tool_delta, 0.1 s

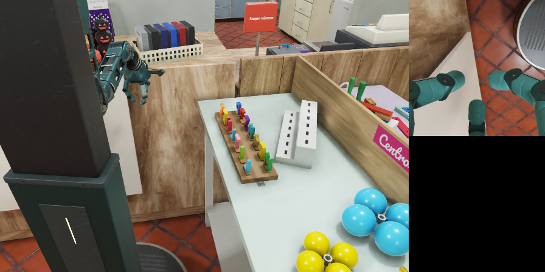R -260 565 1096, -5 99 13, -47 9 -88, 29, tips 0 -23 153, 20 11 152, -20 11 152. Base. Camera 677, 0 56 83, 100 1 0

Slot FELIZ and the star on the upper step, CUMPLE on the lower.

R500500500500500500501t500500500i500501500m500501500 B530498429
